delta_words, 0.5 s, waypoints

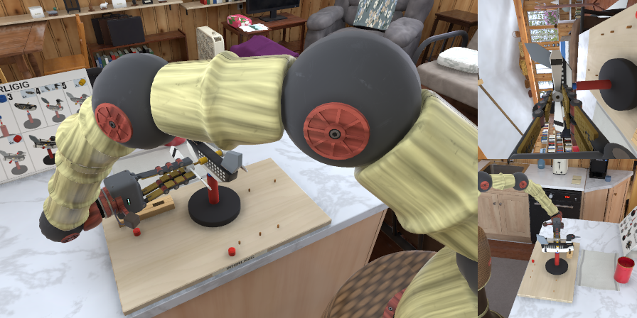R -139 494 617, 80 1 60, -1 100 0, 21. Base. Camera 692, -1 60 80, 100 2 0

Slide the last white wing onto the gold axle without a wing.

R right 10 away 8 tipaway 0 close 21 B500500500
